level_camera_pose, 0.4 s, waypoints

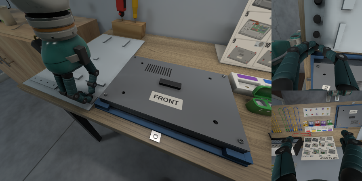R 469 -248 49, 0 100 0, -93 0 37, 126, tips 0 -75 146, 12 74 147, -12 74 147. L -133 213 179, -2 100 -4, 37 4 93, 8, tips 0 13 145, 12 -10 146, -12 -13 147. Base. Head 22 49. Camera 236, 0 75 66, 100 0 0
R617438262500600500407500537126t500500500i500500500m500500500 L467553295498600496537504593008t500500500i500500500m500500500 B500500500 E500500

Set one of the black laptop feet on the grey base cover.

L477540296498600496537504593000t500496498i500503499m500505499
